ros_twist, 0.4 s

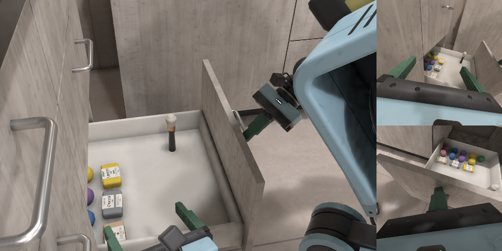R 448 -71 217, 39 70 -60, 92 -29 26, 0. L 442 302 311, 87 -43 -22, -47 -88 -11, 110. Camera 192 557 801, 43 -64 -64, -83 -56 0

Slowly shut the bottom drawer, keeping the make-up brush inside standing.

right_twist: {linear: {x: 0.033, y: 0.034, z: 0.002}, angular: {x: 0.01, y: -0.02, z: 0.00}}
right_gripper: {position: 0.000}
left_twist: {linear: {x: 0.000, y: 0.000, z: 0.000}, angular: {x: 0.00, y: 0.00, z: 0.00}}
left_gripper: {position: 0.110}
